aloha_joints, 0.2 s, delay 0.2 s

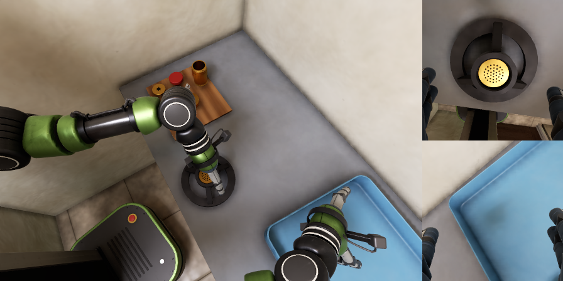R joints 24 8 90 44 -48 85, 655 -432 972, 57 -36 -74, -69 -69 -21, 126, tips 0 -75 146, 12 74 147, -12 74 147. L joints -30 21 74 37 -79 111, 520 -108 907, 0 0 -100, -12 -99 0, 126, tips 0 75 146, 12 -74 147, -12 -74 147. Torso joints 734. Base. Camera 428 -285 1522, 24 34 -91, 75 -66 -5
[-0.525, 0.369, 1.285, 0.643, -1.379, 1.942, 1.00, 0.000, 0.075, 0.146, 0.012, -0.074, 0.147, -0.012, -0.074, 0.147, 0.425, 0.140, 1.578, 0.772, -0.842, 1.475, 1.00, 0.000, -0.075, 0.146, 0.012, 0.074, 0.147, -0.012, 0.074, 0.147, 0.734, 0.000, 0.000, 0.000]

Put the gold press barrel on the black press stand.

[-0.492, 0.352, 1.435, 0.636, -1.477, 1.967, 0.76, 0.000, 0.057, 0.145, 0.012, -0.055, 0.146, -0.012, -0.054, 0.146, 0.425, 0.140, 1.579, 0.771, -0.842, 1.475, 1.00, 0.000, -0.075, 0.146, 0.012, 0.074, 0.147, -0.012, 0.074, 0.147, 0.734, 0.000, 0.000, 0.000]
